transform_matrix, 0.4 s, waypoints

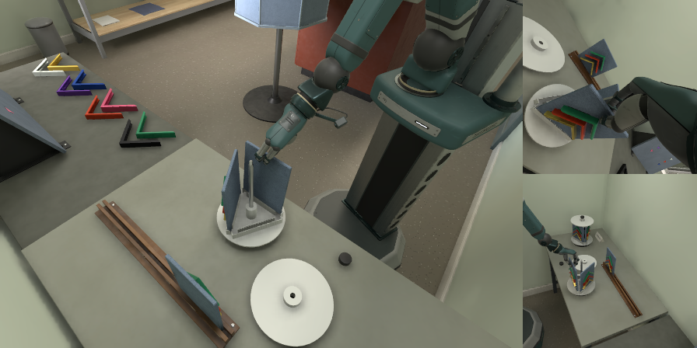R 570 -14 227, 23 -28 -93, 93 34 13, 3, tips 15 37 124, 20 54 125, 5 55 124. Base. Camera 837 381 706, -35 -56 -75, -86 51 3
matrix: -0.282 0.931 0.231 0.570 0.898 0.341 -0.279 -0.014 -0.339 0.129 -0.932 0.227; gripper: 0.003; thumb: 0.015 0.037 0.124; index: 0.020 0.054 0.125; middle: 0.005 0.055 0.124
base: 0.000 0.000 0.000

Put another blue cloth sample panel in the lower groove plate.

matrix: -0.266 0.924 0.276 0.571 0.896 0.342 -0.284 -0.016 -0.357 0.172 -0.918 0.219; gripper: 0.000; thumb: 0.016 0.054 0.118; index: 0.020 0.042 0.120; middle: 0.004 0.050 0.122
